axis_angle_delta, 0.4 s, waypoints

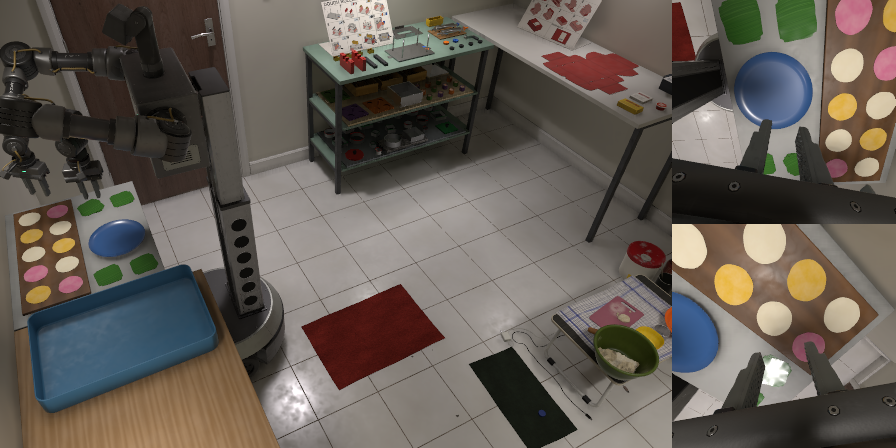R 517 -130 181, -1 0 -100, 83 -56 -1, 46. L 343 38 234, 0 0 -100, 97 -24 0, 29. Base. Camera 184 1646 1376, -31 -67 -67, -91 42 1

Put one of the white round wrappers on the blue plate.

right position: 3.0 4.6 -2.8; rotation: 0.46 -0.12 0.88 0.8
left position: -2.9 4.6 -3.5; rotation: 0.00 0.00 1.00 47.0
